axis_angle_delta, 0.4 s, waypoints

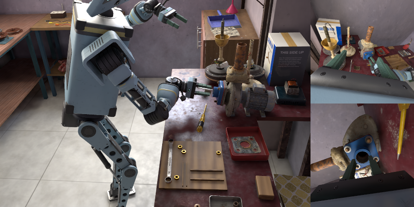R 558 -97 874, 91 -39 -16, -12 13 -98, 38. L 492 166 1180, 64 -67 -39, -72 -69 0, 90. Base. Camera -49 -1456 1773, 18 82 -55, 97 -25 -6

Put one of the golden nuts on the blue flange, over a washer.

right position: -4.0 -1.8 -0.3; rotation: 0.10 0.98 0.18 13.2; gripper: 3.0
left position: -0.1 0.0 0.1; rotation: -0.61 0.69 -0.39 0.1
base: 0.0 0.0 0.0
